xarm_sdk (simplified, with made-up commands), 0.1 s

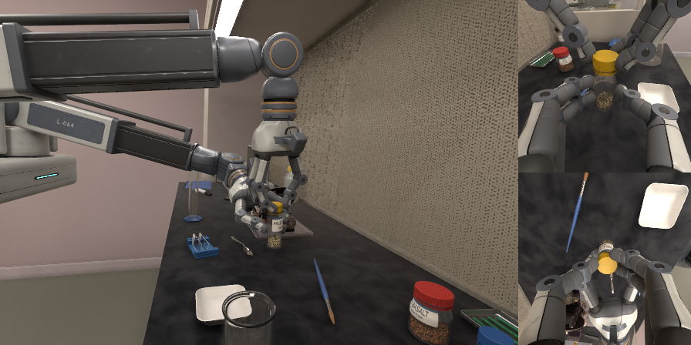R 714 -139 159, 7 10 -99, -95 -28 -9, 15, tips 0 -16 145, 12 14 145, -12 19 147. L 709 -122 112, 35 -87 -34, -94 -33 -11, 22, tips 0 20 144, 12 -20 146, -12 -18 146. Camera 627 -588 268, 11 99 -12, 99 -10 5
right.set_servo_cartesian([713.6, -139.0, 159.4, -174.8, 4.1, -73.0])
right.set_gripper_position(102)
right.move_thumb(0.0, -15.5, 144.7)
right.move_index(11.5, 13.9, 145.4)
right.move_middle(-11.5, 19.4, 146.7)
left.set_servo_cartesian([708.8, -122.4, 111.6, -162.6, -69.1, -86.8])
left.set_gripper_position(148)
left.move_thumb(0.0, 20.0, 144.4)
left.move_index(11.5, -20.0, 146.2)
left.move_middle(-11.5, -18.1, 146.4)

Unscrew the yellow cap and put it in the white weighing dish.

right.set_servo_cartesian([713.6, -139.0, 159.9, -174.8, 4.1, -72.9])
right.set_gripper_position(3)
right.move_thumb(0.0, 10.9, 131.0)
right.move_index(11.5, -3.5, 138.1)
right.move_middle(-11.5, -4.6, 136.7)
left.set_servo_cartesian([708.9, -122.5, 111.3, -162.9, -69.1, -86.7])
left.set_gripper_position(162)
left.move_thumb(0.0, 21.6, 144.4)
left.move_index(11.5, -22.1, 146.2)
left.move_middle(-11.5, -20.2, 146.4)
